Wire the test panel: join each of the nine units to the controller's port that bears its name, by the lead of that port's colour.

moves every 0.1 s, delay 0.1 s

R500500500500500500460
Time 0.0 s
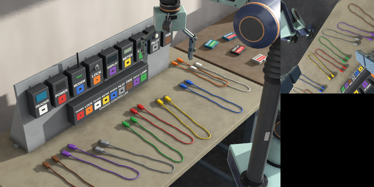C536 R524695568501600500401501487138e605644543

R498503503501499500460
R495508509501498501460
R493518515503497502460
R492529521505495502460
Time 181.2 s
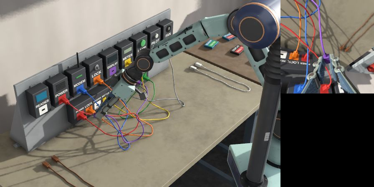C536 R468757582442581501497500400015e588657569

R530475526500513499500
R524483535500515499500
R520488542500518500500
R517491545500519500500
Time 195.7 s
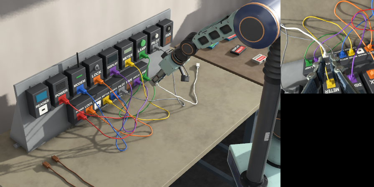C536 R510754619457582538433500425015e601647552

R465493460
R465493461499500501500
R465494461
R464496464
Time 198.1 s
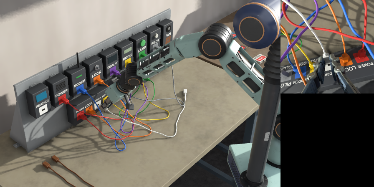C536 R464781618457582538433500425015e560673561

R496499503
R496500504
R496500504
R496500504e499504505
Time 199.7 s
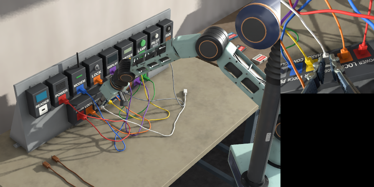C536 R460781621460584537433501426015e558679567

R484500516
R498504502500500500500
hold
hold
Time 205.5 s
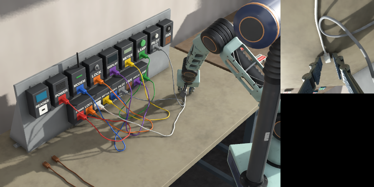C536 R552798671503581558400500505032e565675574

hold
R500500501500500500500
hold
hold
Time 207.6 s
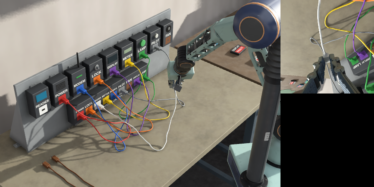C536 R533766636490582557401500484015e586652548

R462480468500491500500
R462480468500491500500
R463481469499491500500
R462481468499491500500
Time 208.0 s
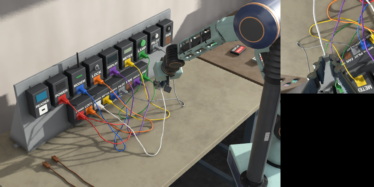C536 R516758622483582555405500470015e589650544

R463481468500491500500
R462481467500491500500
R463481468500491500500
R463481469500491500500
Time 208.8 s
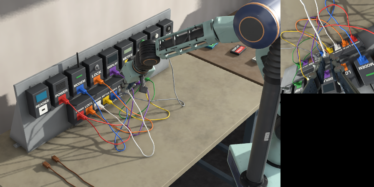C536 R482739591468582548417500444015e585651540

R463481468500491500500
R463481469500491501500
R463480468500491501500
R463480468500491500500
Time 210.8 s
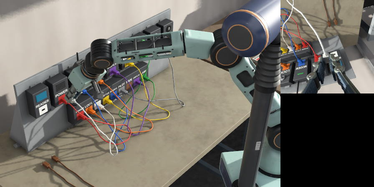C536 R441724552457582539433500426015e559660524

B493508500
hold
hold
hold
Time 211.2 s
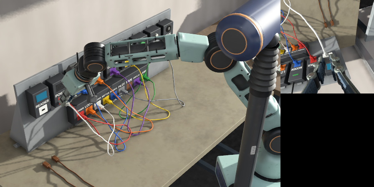C536 R440723551457582538433500426015e557660522

hold
hold
hold
hold
R496507504
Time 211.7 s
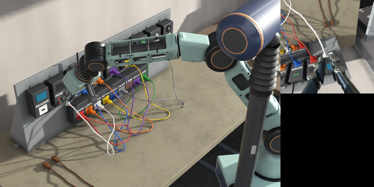C536 R439724551457582538433500426015e557660523

R491516509
R485527514
R481534518
R478537520
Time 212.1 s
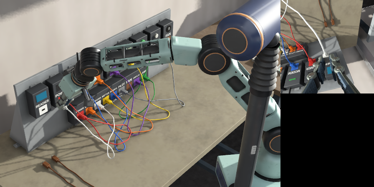C536 R432736557458582538433500426015e550665525

R478538521
R479531520
R481523519
R484514515
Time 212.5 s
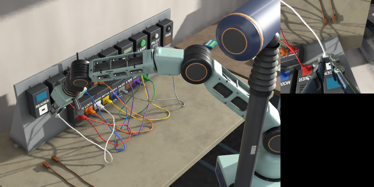C536 R423749566458582538433500426015e540676529

R487507512
R493502506
hold
hold
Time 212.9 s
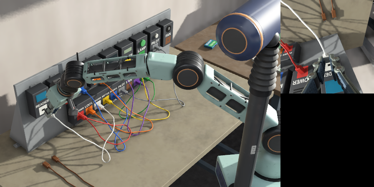C536 R421750568457582538433500426015e537681531

hold
hold
R498500501
R497499502500499500500
R496499503
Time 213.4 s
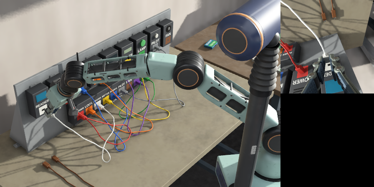C536 R420750568457582538433500426015e537681531

R496499504
R496500504
R496500504
R495500504
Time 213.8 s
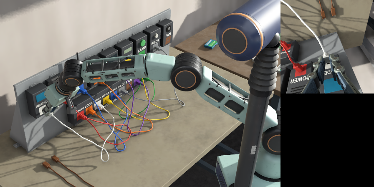C536 R418750570457582538434500425015e535684532

R495500504
R496500504
R496499504
R495499505
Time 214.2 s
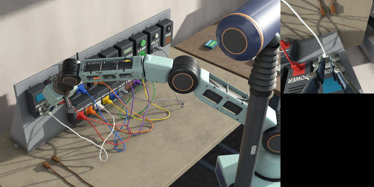C536 R417750571458582538434500425015e533687533

R493499506501500501500
R492499507
R491499508
R490499509
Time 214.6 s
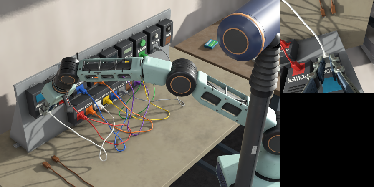C536 R416750571459583537433501425015e532690534

R488499511
R487499512
R488499511
R486499513
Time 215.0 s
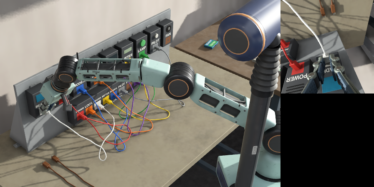C536 R415750572459584537433500425015e530694535

R484499515
R497504502500500500500
hold
hold
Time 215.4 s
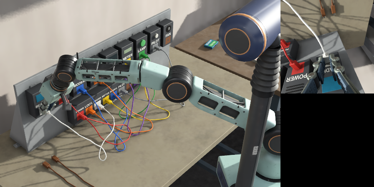C536 R415750572460584536433501425015e530693535

hold
hold
hold
R499504500
R501504499
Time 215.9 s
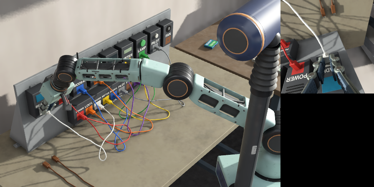C536 R415750572460584537433501426015e530692535

R501504498
hold
hold
R500500500500500500500
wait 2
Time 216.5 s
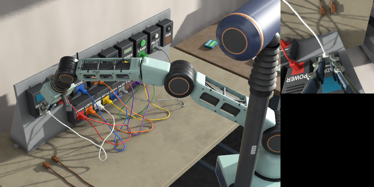C536 R415750572459583537433500426015e531691534

hold
R500500500500500500517
hold
hold
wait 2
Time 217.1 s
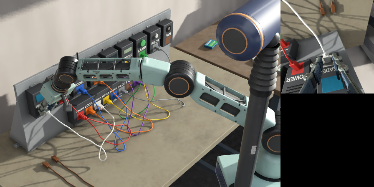C536 R415750572459583537433500426032e531691534

hold
R502498498
R507492493499500499500
R512485487
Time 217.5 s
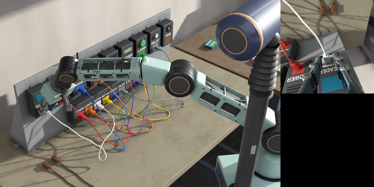C536 R417749571460584537433500426032e532689534

R517480482
R520485479
R520500477
R519518476500501500500
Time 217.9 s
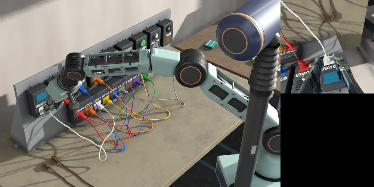C536 R425744562459584537433500425032e541676529

R518531473
R520536470500501500500
R521537470
R518538473500501500500
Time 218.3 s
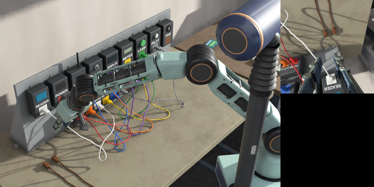C536 R435761549459583538432500427032e545670521

R510538482
R500538494501501500500
R487539509
R478536520
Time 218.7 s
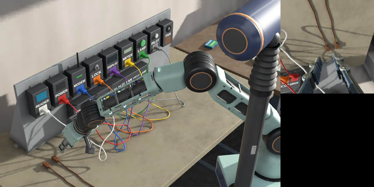C536 R434775547459583539431501427032e540676517

R476533524
R478527522
R483519517500500501500
R490512511
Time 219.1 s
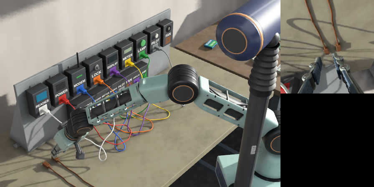C536 R425788556460583539431501428032e531689522

R496505504
hold
hold
R499504502500501501475
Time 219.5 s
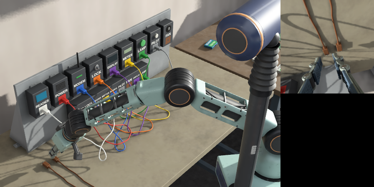C536 R424789557459583539431500428032e530691523

R499508504501502501500
R498511504
R498511503
R499508502
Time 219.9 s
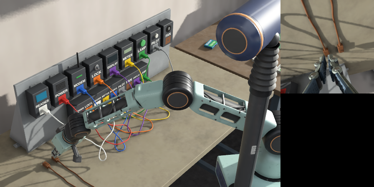C536 R423793559460582540430500429004e529694522

R500503500500500501528
hold
R500499500500500500500
hold
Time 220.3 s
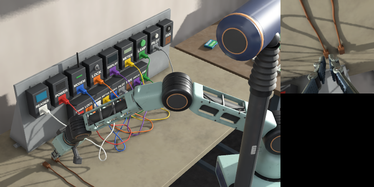C536 R423794559459582541430500429030e529694522

hold
hold
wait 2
R499505501500498500500
R499510502500496500500
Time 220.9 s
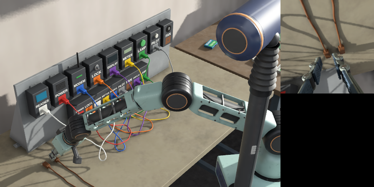C536 R423794559459582540430500429032e528695522

R499512502
R499509501
R499506501
hold
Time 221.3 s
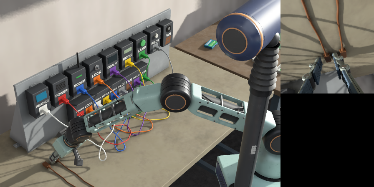C536 R422798560458582539432500427032e527697523

hold
R500500500500500500468
hold
R500499500
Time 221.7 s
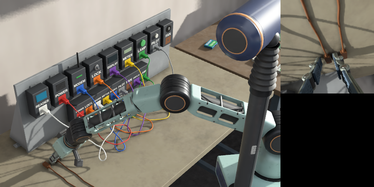C536 R422799560458582539432500427025e527697523

hold
hold
hold
hold
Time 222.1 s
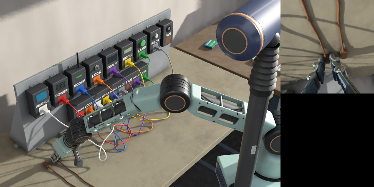C536 R422798560458582539432500427015e527697523

hold
R503491498
R506480494
R513469487
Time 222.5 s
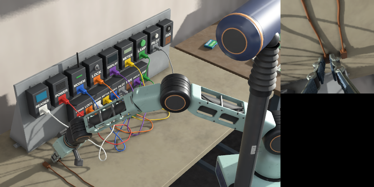C536 R424794559457582539432500426015e529693522

R520464481
R525462476
R528464474
R529465473
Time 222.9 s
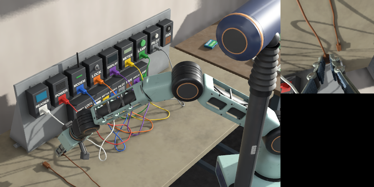C536 R434778549457581539432500426015e540676516

R530466475
R533470487
R535476502499500499500
R536485519
